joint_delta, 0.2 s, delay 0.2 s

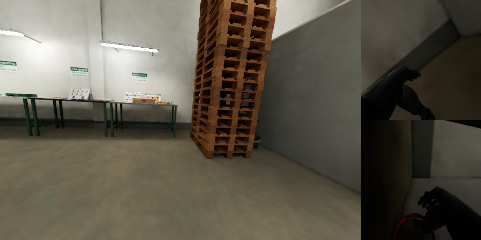R joints 27 5 -25 47 -81 -37 54, 694 -277 69, 46 -73 -51, 88 32 34, 37, tips 15 21 124, 21 73 126, 4 73 125, -12 73 122, -27 75 109. L joints 41 4 -24 45 -5 -22 26, 777 148 135, 44 -3 -90, -89 7 -44, 96, tips 15 12 123, 21 -106 124, 4 -106 125, -13 -107 122, -28 -104 102. Torso joints 55. Base. Camera -2328 1939 939, 97 -17 -17, -16 -99 6

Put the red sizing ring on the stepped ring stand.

R504516503495502514509499t500500500i500500500m500499500r500500500l500500500
